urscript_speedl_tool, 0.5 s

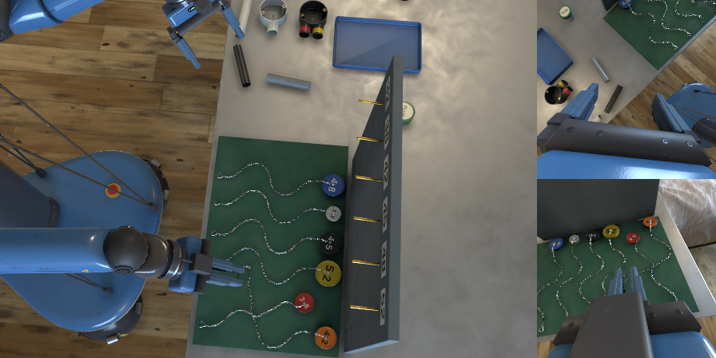R -64 1076 174, 78 61 -10, -12 0 -99, 13. L -104 990 617, 41 86 -31, -83 21 -52, 94. Camera 1973, 0 95 32, 100 0 0

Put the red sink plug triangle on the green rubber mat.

speedl(in_tool([-0.102, 0.050, 0.015, 0.00, -0.03, 0.00]), a=5) # right
rq_move(255) # right
speedl(in_tool([0.000, 0.000, 0.000, 0.00, 0.00, 0.00]), a=5) # left
rq_move(0) # left
